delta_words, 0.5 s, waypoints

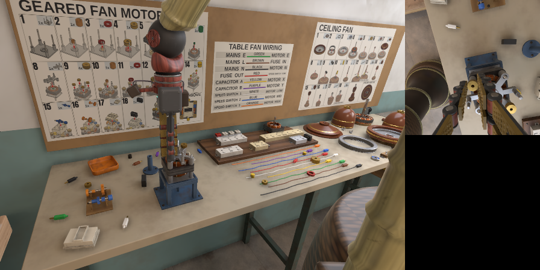R -76 286 527, 0 100 -1, -26 1 97, 18. Camera 459, 2 41 91, 100 -4 0

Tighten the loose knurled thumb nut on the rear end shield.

R right 1 down 1 cw 36 open 15
